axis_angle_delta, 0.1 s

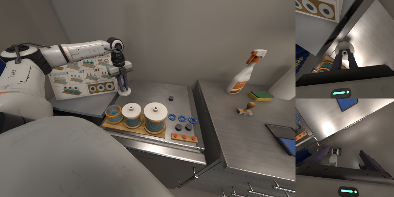R 400 -300 245, 0 0 -100, -11 -99 0, 128. L 430 503 97, 2 1 -100, 97 -23 1, 21. Base. Head 40 42. Camera 134 54 479, 57 48 -67, 64 -76 0

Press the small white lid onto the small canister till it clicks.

right position: 0.0 0.0 0.0; rotation: -0.49 -0.87 0.08 0.1
left position: -4.6 -2.4 1.9; rotation: -0.47 0.88 0.04 0.8; gripper: 1.2
head: -0.1 0.0
